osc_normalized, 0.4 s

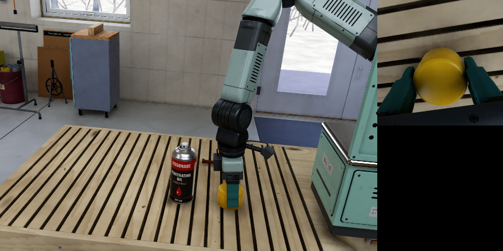R 52 330 32, 4 -11 -99, -100 -3 -4, 66. Camera -751 414 550, 92 5 -39, 8 -99 7

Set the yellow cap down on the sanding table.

[0.000, 0.001, -0.017, 0.000, 0.000, 0.000, -0.31]
